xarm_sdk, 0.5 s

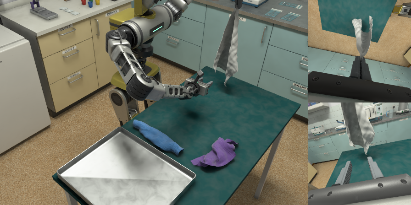R 366 65 154, 3 97 -24, 100 -3 0, 43. L 385 276 483, 2 26 -97, -100 9 0, 2. Base. Camera 881 -1111 1003, -45 64 -62, 81 58 1
right.set_servo_cartesian([365.8, 64.9, 153.7, 179.9, -76.1, 88.7])
right.set_gripper_position(331)
left.set_servo_cartesian([385.4, 275.7, 482.9, 179.8, 15.2, -95.0])
left.set_gripper_position(16)
base.move(0.0, 0.0, 0.0)

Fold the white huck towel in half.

right.set_servo_cartesian([362.0, 134.2, 155.6, 182.2, -80.6, 100.5])
right.set_gripper_position(308)
left.set_servo_cartesian([386.0, 276.7, 482.3, 179.8, 15.1, -95.0])
left.set_gripper_position(19)
base.move(-0.1, 0.0, 0.0)
